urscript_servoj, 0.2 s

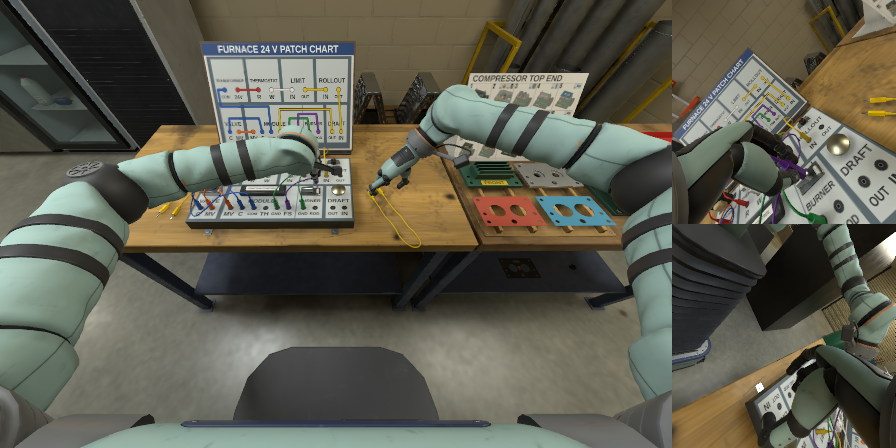R joints 82 56 -74 85 147 -78 -54, 500 -124 196, 10 4 -99, -36 93 1, 36, tips 13 6 94, 13 72 95, 5 36 62. L joints 78 39 -71 93 63 -85 101, 589 56 168, 13 -2 -99, -99 2 -13, 3, tips 11 -30 103, 21 -46 105, 4 -46 105. Torso joints 287. Base. Head 0 49. Camera 114 -1 586, 59 0 -80, 0 -100 0
servoj([1.4268, 0.9715, -1.2903, 1.4870, 2.5695, -1.3602, -0.9421]) # right
rq_move(142) # right
set_thumb([0.013, 0.006, 0.094]) # right
set_index([0.013, 0.072, 0.095]) # right
set_middle([0.005, 0.036, 0.062]) # right
servoj([1.3578, 0.6723, -1.2335, 1.6199, 1.0996, -1.4880, 1.7624]) # left
rq_move(246) # left
set_thumb([0.011, -0.030, 0.103]) # left
set_index([0.021, -0.046, 0.105]) # left
set_middle([0.004, -0.046, 0.105]) # left
set_torso([0.287])
set_base([0.000, 0.000, 0.0000])
set_head([-0.0003, 0.8513])

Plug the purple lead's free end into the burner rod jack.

servoj([1.4523, 0.9247, -1.3203, 1.4000, 2.6361, -1.4461, -0.8895]) # right
rq_move(143) # right
set_thumb([0.013, 0.006, 0.095]) # right
set_index([0.013, 0.073, 0.095]) # right
set_middle([0.005, 0.037, 0.062]) # right
servoj([1.3042, 0.7055, -1.2541, 1.6901, 1.0383, -1.5080, 1.8211]) # left
rq_move(255) # left
set_thumb([0.014, -0.041, 0.100]) # left
set_index([0.019, -0.039, 0.102]) # left
set_middle([0.005, -0.040, 0.102]) # left
set_base([0.000, 0.000, -0.0001])
set_head([0.0012, 0.8494])
